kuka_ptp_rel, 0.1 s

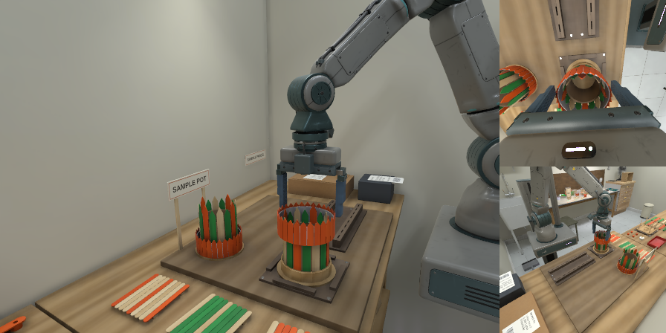R joints -14 18 35 117 -14 49 139, 366 289 154, 0 -1 -100, -99 -13 0, 108. Torso joints 479. Camera 110 801 363, 61 -76 -21, -78 -62 -4

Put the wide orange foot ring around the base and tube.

PTP_REL {A1 -0.79, A2 1.32, A3 -0.89, A4 0.69, A5 -1.14, A6 -1.85, A7 0.91}
GRIP(102.9)
